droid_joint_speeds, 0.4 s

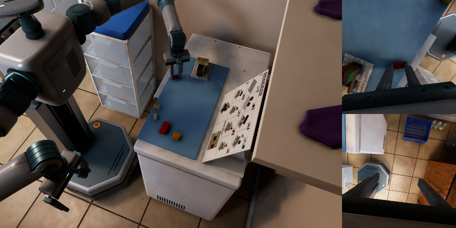R joints 131 78 -112 132 -72 98 -127, 393 -407 1083, 0 0 -100, 0 -100 0, 128. L joints 90 66 -104 121 83 -78 1, 489 361 878, 0 0 -100, -82 -58 0, 33. Torso joints 704. Base. Camera 768 -540 1927, -17 52 -84, 94 34 1

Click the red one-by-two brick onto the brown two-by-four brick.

[0.00, 0.00, 0.00, 0.00, 0.00, 0.00, 0.00, 0.00, 0.02, 0.00, 0.01, 0.00, 0.02, -0.02, 0.00, 0.84, 0.000, 0.000, 0.000, 0.000]
